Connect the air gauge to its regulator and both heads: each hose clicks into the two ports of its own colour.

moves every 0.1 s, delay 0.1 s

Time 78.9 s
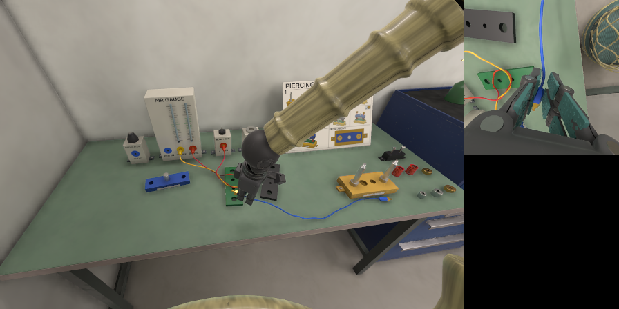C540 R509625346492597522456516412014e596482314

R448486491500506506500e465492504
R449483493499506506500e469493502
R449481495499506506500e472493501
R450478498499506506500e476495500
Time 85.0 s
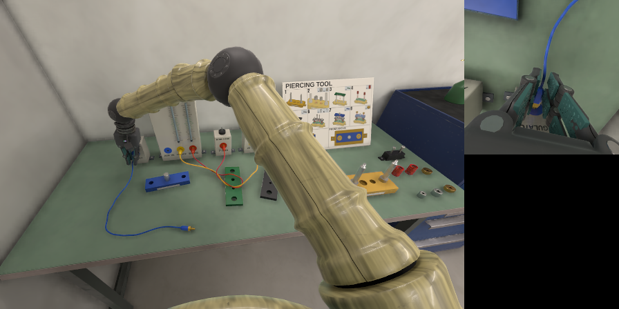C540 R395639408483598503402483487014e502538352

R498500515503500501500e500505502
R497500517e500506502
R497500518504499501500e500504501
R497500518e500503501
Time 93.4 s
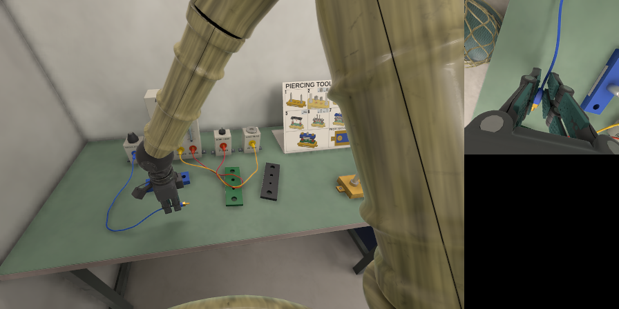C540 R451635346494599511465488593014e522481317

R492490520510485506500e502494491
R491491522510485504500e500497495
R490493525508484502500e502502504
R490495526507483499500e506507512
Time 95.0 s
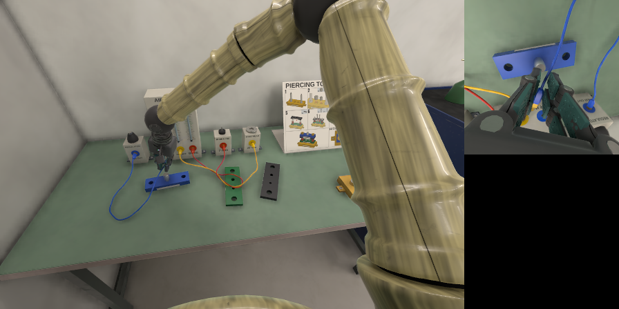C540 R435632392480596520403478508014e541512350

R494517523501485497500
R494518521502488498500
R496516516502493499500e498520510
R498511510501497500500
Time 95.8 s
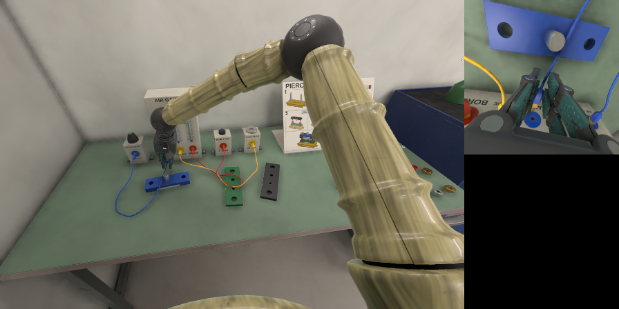C540 R432641404480597516403482486014e540526357

R498499504498498499500
R497496508495497499500
R496496509494497499500
R497496509495497499500
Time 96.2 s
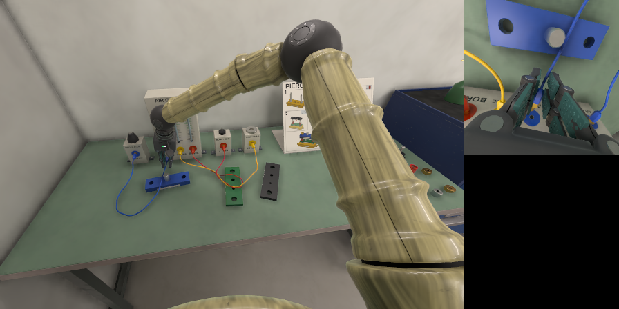C540 R431640406481598511403483484014e541530360

R498498508
R498498507
R499500506
R499500505
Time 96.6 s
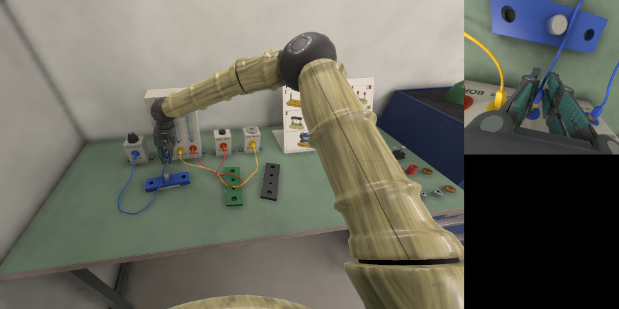C540 R430639410481598507403483482014e540533361

R499500506
R499500508
R499500507
hold
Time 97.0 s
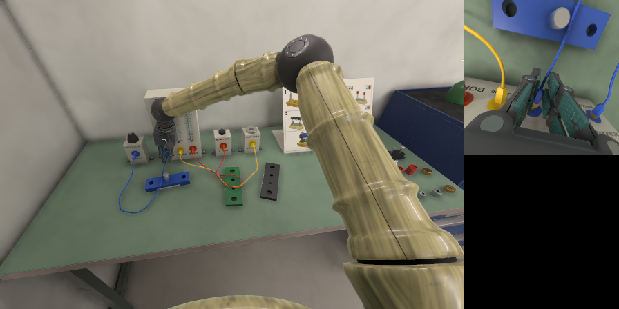C540 R430639412482598507403483482014e539534362

R499500505
hold
R499500505
R498500508
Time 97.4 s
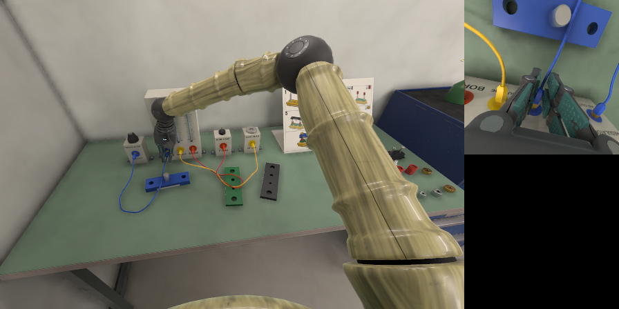C540 R430639412482598507403483482014e539534361

R498500512502500501500
R498500515503499501500e500506502
R497500517
R497500518504500501500
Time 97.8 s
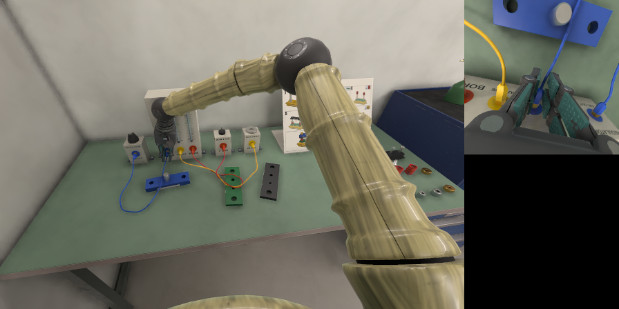C540 R430639414482598506403483482014e539536363

R497501518
R497500516
hold
hold
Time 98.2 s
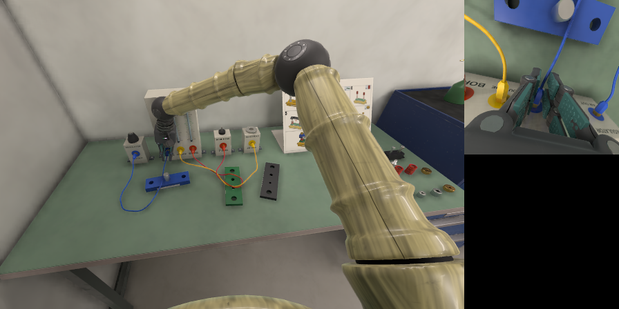C540 R430639415482598507403484482014e538536363

R497500516
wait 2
R499500508503500501500
R500500500501500500500
R500500498
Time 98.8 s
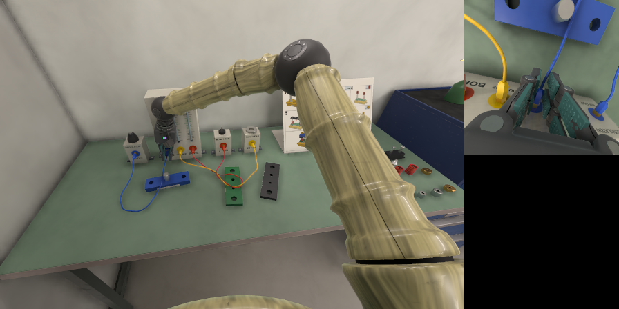C540 R430639414482598506403484482014e539536362

hold
hold
R500500499500500500525
hold
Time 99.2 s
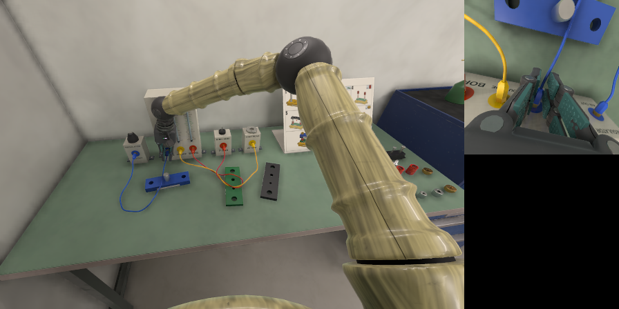C540 R430639413482598507403484482015e539535361

hold
hold
R500497497
R500492493
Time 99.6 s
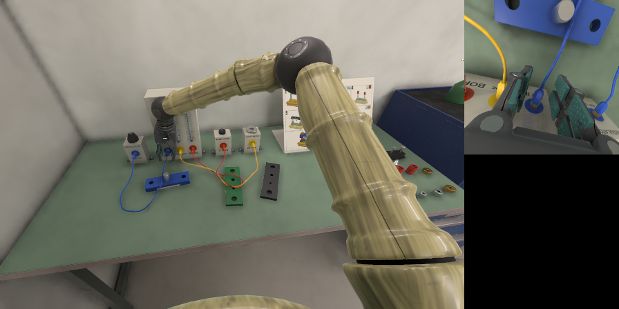C540 R430639413482598507403484482040e539535361

R502484487502500500500e506484495
R503476481504501501500e510473490
R503472478508501502500e509462483
R503475480513501503500e503454477
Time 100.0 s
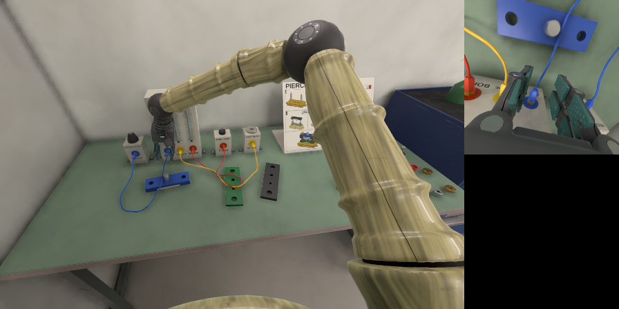C540 R431631407481598512403483482040e542528358

R503475478513501503500e500452473
R504468471508501502500e504455472
R505466468504500500500e509464476
R505468471
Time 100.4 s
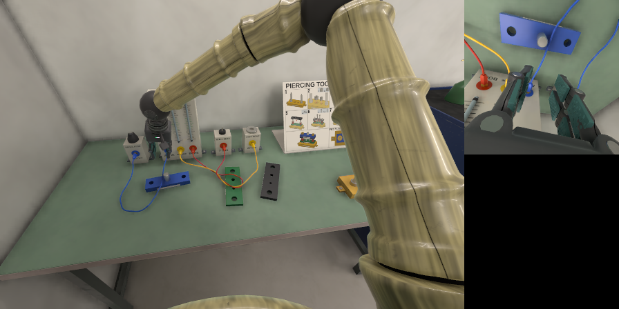C540 R433618395478594527403483480040e543507347

R504476478499500500500
R502485486
R501493492
R500497497499500499500
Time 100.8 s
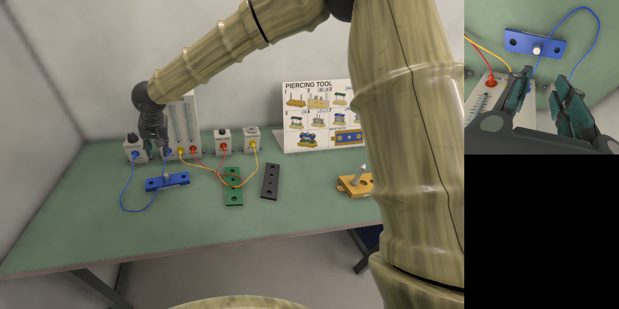C540 R434609387478594528404483480040e547498340

hold
hold
hold
hold
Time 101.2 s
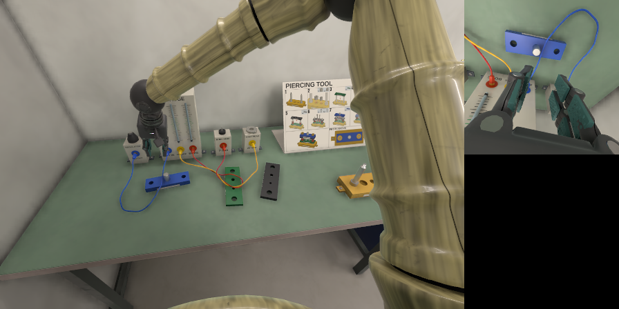C540 R434609386478594527403484480040e547498340

hold
hold
hold
hold
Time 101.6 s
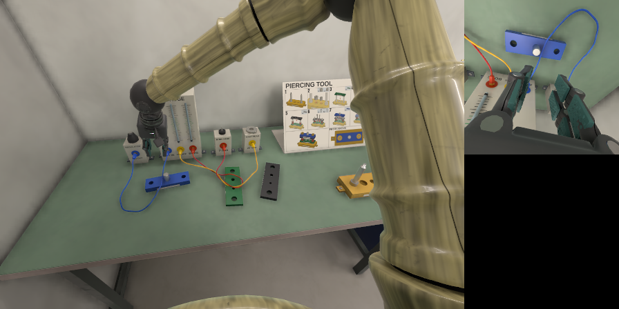C540 R434609386478594527403484480040e547498340

hold
hold
hold
hold
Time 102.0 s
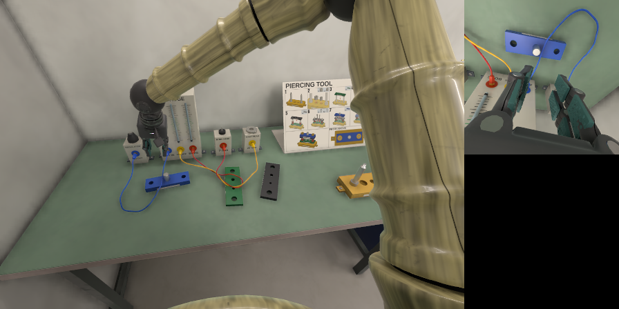C540 R434609386478594527403484480040e547498340

done
